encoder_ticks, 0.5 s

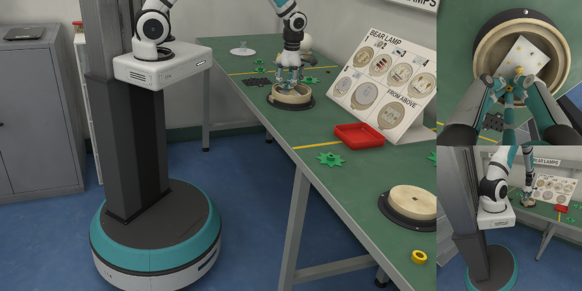R joints -46 31 108 0 41 -166, 419 369 848, 0 0 -100, -85 -53 0, 13, tips 0 -14 146, 13 -4 145, 8 12 146, -9 12 146, -14 -5 146. Torso joints 631. Base. Camera 971 -932 1387, -48 71 -51, 82 57 2
1529,2403,3273,2051,2512,156,13,0,-14,146,13,-4,145,8,12,146,-9,12,146,-14,-5,146,631,0,0,2048

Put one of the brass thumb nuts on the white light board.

1533,2406,3267,2051,2515,153,0,0,-8,142,6,-3,142,4,7,142,-6,6,143,-7,-2,142,631,0,0,2048
